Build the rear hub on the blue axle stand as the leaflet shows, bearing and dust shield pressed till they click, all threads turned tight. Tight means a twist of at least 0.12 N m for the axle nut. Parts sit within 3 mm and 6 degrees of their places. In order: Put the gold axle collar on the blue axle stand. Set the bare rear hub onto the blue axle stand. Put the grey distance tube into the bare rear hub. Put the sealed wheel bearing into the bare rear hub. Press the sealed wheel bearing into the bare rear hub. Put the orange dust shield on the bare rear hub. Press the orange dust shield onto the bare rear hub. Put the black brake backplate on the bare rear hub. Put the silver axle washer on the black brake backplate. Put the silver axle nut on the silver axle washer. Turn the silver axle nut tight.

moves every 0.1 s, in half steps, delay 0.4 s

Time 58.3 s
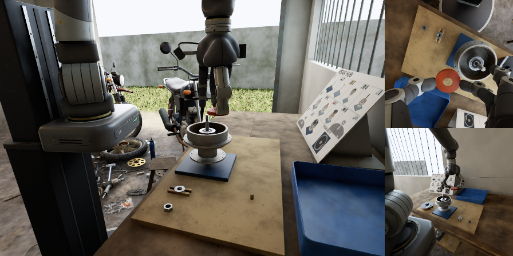C519 R512533393500600499495501600045t500463660i530596676m500531660r470595676e426422419

R494534522
R500524507
R498510501
hold
hold
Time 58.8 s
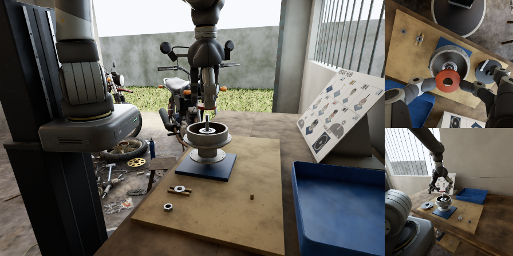C519 R508537410500600500495500600045t500463660i530596676m500531660r470595676e423422428

R502500499
hold
hold
R502502499
R502506499
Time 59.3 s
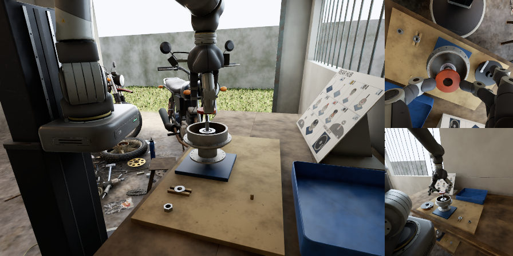C519 R508539411500600500495500600045t500463660i530596676m500531660r470595676e423422427

R502510499
R500514500
R500518500
R500524500
R500540500
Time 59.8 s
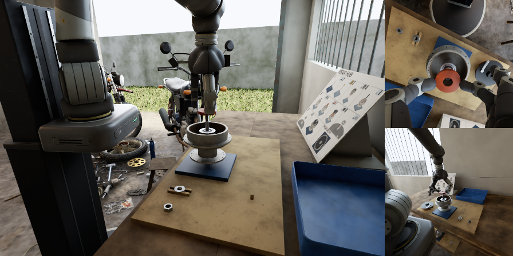C519 R508540410500600500495500600045t500463660i530596676m500531660r470595676e424422426

R500554500
R501548502e526506445
R500534500e520506458
R499516498
hold
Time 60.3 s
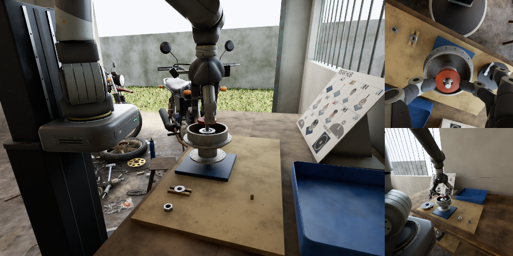C519 R508550410500600500495500600045t500463660i530596676m500531660r470595676e429423417

hold
Rt500503499m500496499
Rt500501500m500499500
Rt500498502m500502500
Rt500497504m500503500
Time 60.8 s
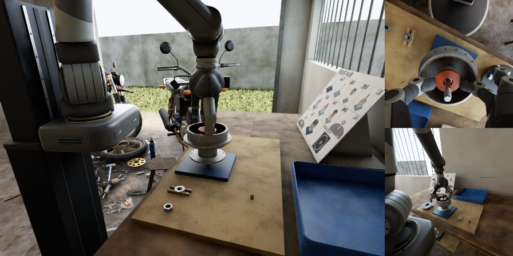C519 R508554410500600500495500600045t500463659i530596676m500531660r470595676e431423412

Rt500497504m500504500
hold
hold
hold
R500498500t500497501
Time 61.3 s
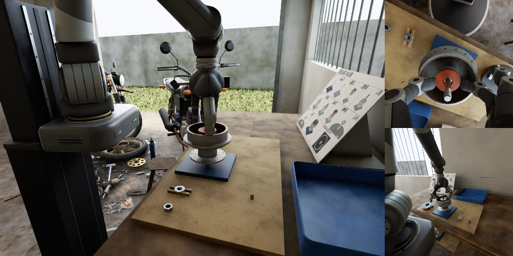C519 R508554411500600500495500600049t500462662i530596676m500534661r470595676e431423412

R500486500t500498499
R500484500
Rt500501498i500513493m500502503r500513493
R502498499i500517491r500517491
Ri500517490r500517490
Ri500515489r500516489
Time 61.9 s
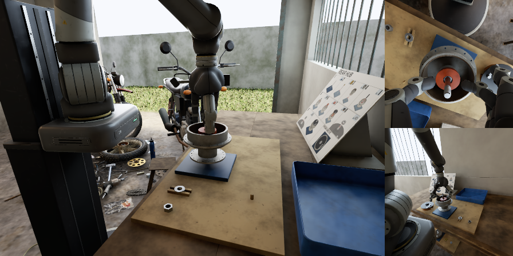C519 R508552411500600500495500600052t500460663i530596676m500535661r470595676e430423414

Rt500509496i500514489m500491497r500514489
Rt500512496m500487497
Rt500500499m500499500
Rt500505496i500498502m500491495r500501499
Rt500496499i500501500m500496499r500503497
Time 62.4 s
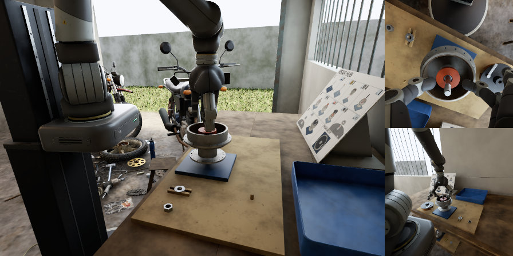C519 R508552411500600500495500600050t500462661i530619661m500536663r470620661e430423414

Rt500505500
Rt500510498i500499501m500490496r500502498
Rt500519493i500495504m500478488r500498501
Rt500501500i500501499m500499500r500503497
Rt500497503m500509505r500503497
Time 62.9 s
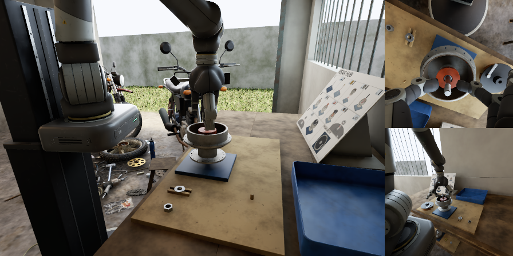C519 R508552411500600500495500600034t500468657i530625657m500525660r470621660e430423414

R499502498t500493504m500515507r500507494
R499504498m500507503
R500504500r500504497
R500504500r500504496
R500504500
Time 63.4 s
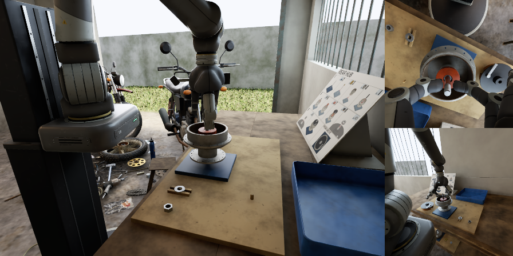C519 R508552410500600500495500600025t500475658i530624657m500523660r470619662e430423414

R502504499
R502506499
R500510500
R498514501
R498518501
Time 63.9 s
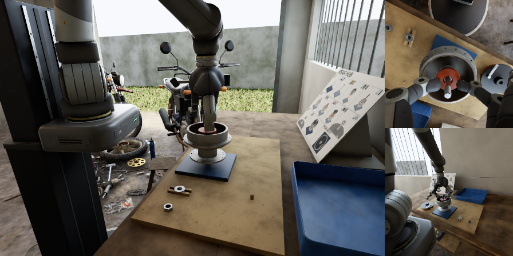C519 R508553410500600500495500600029t500473658i530625657m500525660r470624657e431423413

R498524501t500501500
R498530501m500499501
R498536501t500504499i500497502m500494499r500496503
R500542500t500508498i500494505m500488496r500493506
R499544498t500512496i500493506m500481493r500492506
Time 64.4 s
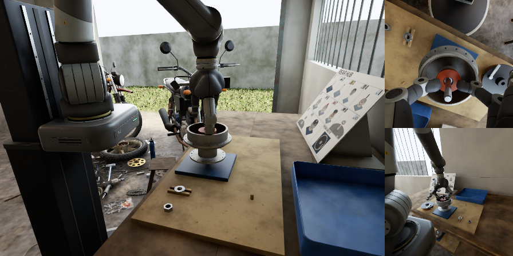C519 R509555410500600500495500600030t500472657i530625657m500525658r470625657e432423410

Rt500510499i500492506r500492506
Rt500506503i500492506m500493501r500492506
Rt500501506i500492506m500499505r500492505
Rt500498507i500492505m500503507r500492505
R496518500t500496507i500496503m500504507r500496502
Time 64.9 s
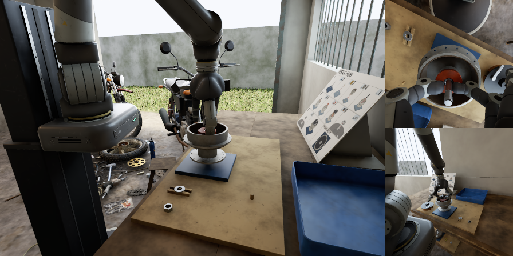C519 R509557410501600498495502600010t500480649i530617663m500514650r470616663e434424409

R496496500t500492508i500505496m500509508r500506497
R496462500t500488507i500514490m500515508r500511493
R496424500t500486505i500514489m500516505r500512491
R500412507500504500500t500490503i500510492m500510502r500511492
R503428517500510500500
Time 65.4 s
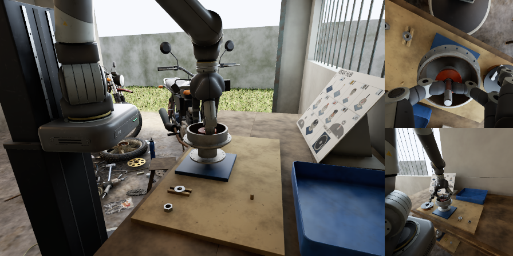C519 R509556410500600499495501600012t500480653i530610669m500515655r470609668e432424410

R507458528501524502500t500498500i500504496
R509488548501544502500
R512508556501558502500e509500492
R510516550500560500500i500504496
R510520541500560500500i500503497
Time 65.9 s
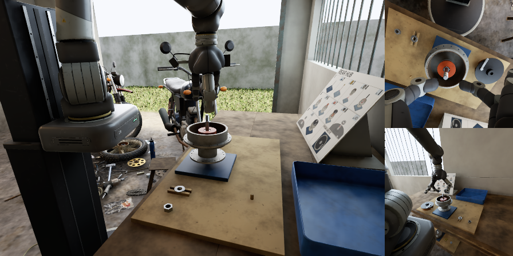C519 R509538414501600500505500600041t500467658i530623659m500531660r470624657e423422429

R507520540502560499500
R509520536502560499500
R508522537500560500500e528504461
R508524537502564499500i500503497e530506471
R509524539502566499500
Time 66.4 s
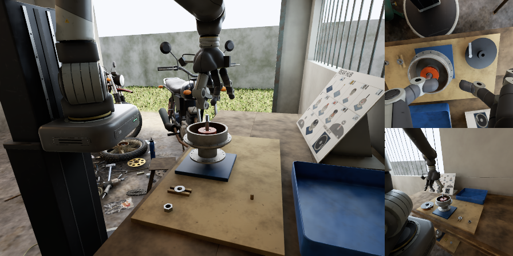C519 R512542427500600500558500581041t500467657i530621660m500531660r470624657e427422422

R508524537500568500500
R509524539500568500500i500503497
R508526542501570497500
R508528542501572497500i500503497
R508530542502572499500i500506494
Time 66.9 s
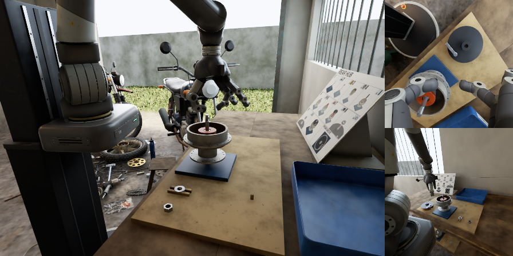C519 R514548437499600500595501532041t500467657i530619662m500531660r470624657e436424412

R510536545500570500500
R509542548500568500500
R509544543502558499500
R507542533501538497500
R504532519499520498500
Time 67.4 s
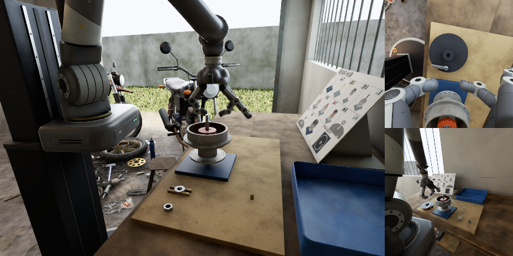C519 R517557449500600500594500465041t500467657i530618662m500531660r470624657e448427412

R500516507
hold
hold
hold
R500512500
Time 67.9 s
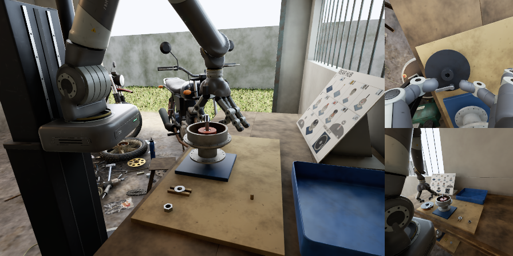C519 R518566457500600499578500437041t500467657i530619662m500531660r470624657e458431414

R498526501e521512492
R498534501
R498536501
R498532501
R499526498
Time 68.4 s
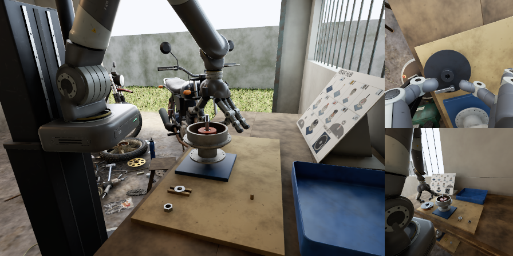C519 R518569457500600500578500437041t500467657i530619662m500531660r470624657e460432414

R499514498
hold
hold
hold
Rt500505500m500495500
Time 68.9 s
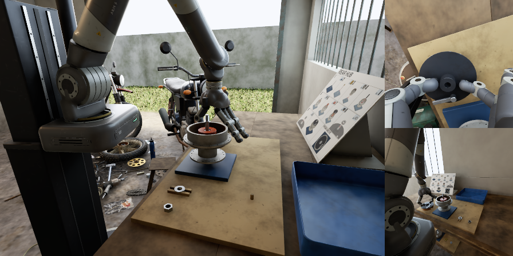C519 R518577457500600500578500437041t500467657i530619662m500531660r470624657e466435414

hold
Rm500495500
Rt500503500m500495500
Rt500503500m500495500
Rt500498500m500495500
Rm500495500
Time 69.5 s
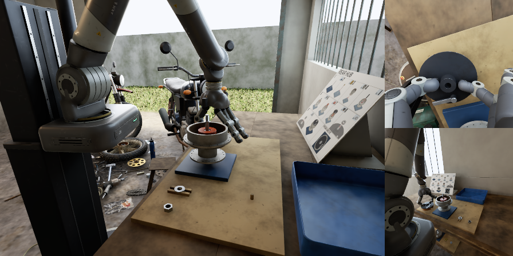C519 R518576457500600500578500437033t500471657i530619662m500527660r470624657e465435414

Rt500508496i500504497m500486493r500497503
Rt500519491i500501499m500473483r500494505
Rt500526486i500496503m500465473r500493506
Ri500492506r500492506
Rt500526486i500492506m500463473r500492506
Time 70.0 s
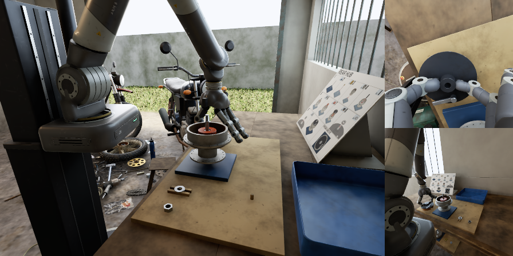C519 R518576457500600500578500437026t500471657i530619662m500520660r470624657e465435414

Ri500492506r500492506
Rt500525486i500492505r500492505
Ri500492505m500462472r500492505
R500492500r500492505
R500478500i500494503r500492505
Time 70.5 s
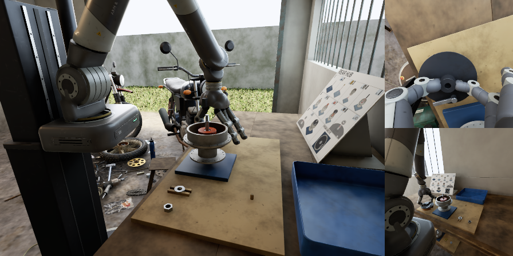C519 R518576457500600499578499437023t500475657i530612667m500520659r470613666e465435414

R501460497r500492504
R500442496i500496502
R498424489i500495502r500496502
R495412480r500497501
R493410467
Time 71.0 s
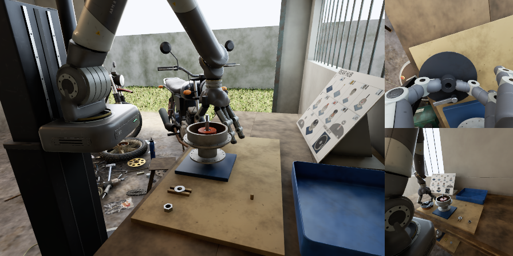C519 R518572457500600500578500437023t500475657i530601674m500521660r470600674e462433414

R492414454501502502500i500497501r500498501
R490420443
R487428434
R486438425
R486446420500502500500
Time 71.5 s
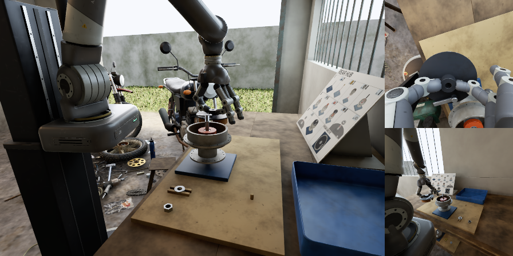C519 R516550449500600500578500437023t500475657i530596676m500521660r470595676e441425417

R485452414
R483456411
R485468414
R485482418
R488500435
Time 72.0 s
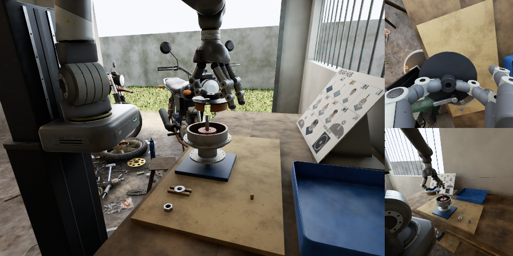C519 R512533429501600501577500436023t500475657i530594676m500521660r470595676e422422427

R492516463498502501500
R497520483
R499512494
hold
hold
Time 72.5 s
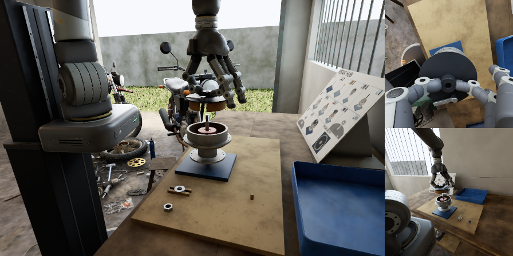C519 R509531410500600501577500436023t500475657i530594676m500521660r470595676e420422428

hold
R501510502
R501522502
R500522500
R500518500
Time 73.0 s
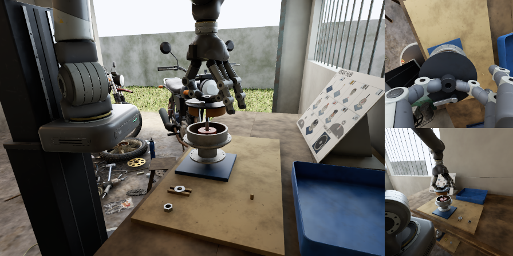C519 R509533409500600500576500436023t500475657i530594676m500521660r470595676e420422427

R498514501
R500512500
R500514500
R500520500
R500536500
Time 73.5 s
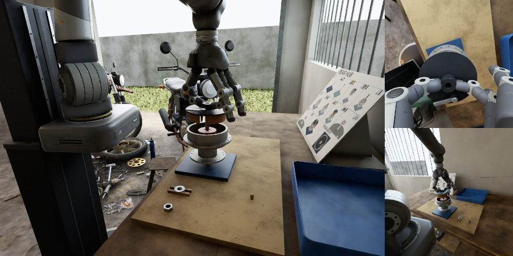C519 R509539410500600500576500436023t500475657i530594676m500521660r470595676e423422424

R500548500
R500542500
R500526500
R500512500
hold
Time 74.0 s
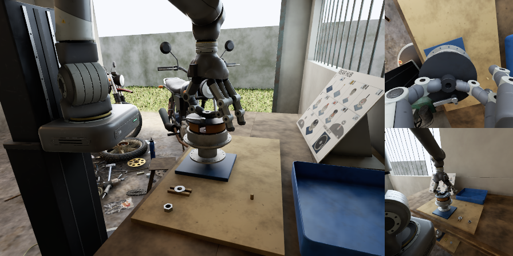C519 R508548410500600500576500436022t500475657i530594676m500521660r470595676e428422420

hold
hold
R500502500t500513494m500478488
Rt500499500m500499500
Rt500498500m500501500
Rt500497500m500502500
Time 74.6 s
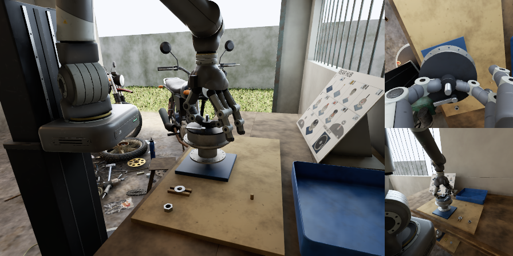C519 R509551410500600500576500436022t500475657i530594676m500521660r470595676e430423418

Rt500497500m500503500
Rt500495500i500509496m500507500r500509496
Ri500519490m500507500r500517491
Rt500498501i500520489m500506500r500521487
Rt500500501i500517488m500504500r500518487
